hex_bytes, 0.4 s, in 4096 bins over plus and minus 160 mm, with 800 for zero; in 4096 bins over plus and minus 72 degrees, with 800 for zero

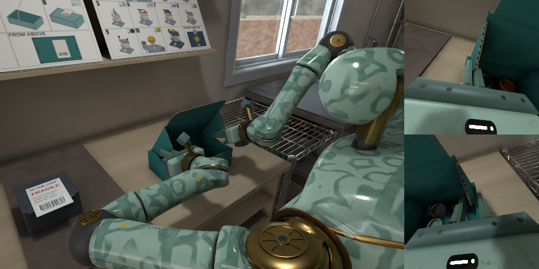R 80 412 783, -58 44 68, 77 1 64, 26. L -93 419 657, -65 20 73, 74 -2 67, 2. Base. Camera 521, 2 47 88, 100 -5 0

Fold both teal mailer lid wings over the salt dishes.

9B99505378676BC55E9AF800800800800800800FFF800800800
